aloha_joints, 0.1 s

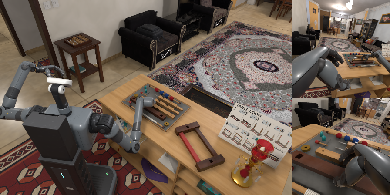R joints 1 31 15 116 32 -77 42, 550 -418 64, 23 37 -90, 85 -53 0, 49, tips 16 14 124, 27 79 125, 6 79 124, -13 40 66. L joints 6 72 34 119 130 -78 25, 430 253 360, -23 -72 -66, -88 45 -18, 55, tips 17 -11 124, 27 -83 125, 6 -83 125, -16 -83 121. Torso joints 509. Base. Camera -656 -568 1223, 74 10 -66, 15 -99 2
[0.108, 1.253, 0.599, 2.083, 2.262, -1.358, 0.434, 0.58, 0.017, -0.011, 0.124, 0.027, -0.083, 0.125, 0.006, -0.083, 0.125, -0.016, -0.083, 0.121, 0.014, 0.534, 0.270, 2.030, 0.562, -1.343, 0.733, 0.51, 0.016, 0.014, 0.124, 0.027, 0.079, 0.125, 0.006, 0.079, 0.124, -0.013, 0.040, 0.066, 0.509, 0.000, 0.000, 0.000]

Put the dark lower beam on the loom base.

[0.107, 1.252, 0.600, 2.083, 2.262, -1.359, 0.434, 0.58, 0.017, -0.011, 0.124, 0.027, -0.083, 0.125, 0.006, -0.083, 0.125, -0.016, -0.084, 0.121, -0.005, 0.513, 0.254, 2.011, 0.544, -1.300, 0.720, 0.51, 0.016, 0.014, 0.124, 0.026, 0.079, 0.125, 0.006, 0.080, 0.124, -0.013, 0.040, 0.066, 0.509, 0.000, 0.000, 0.000]
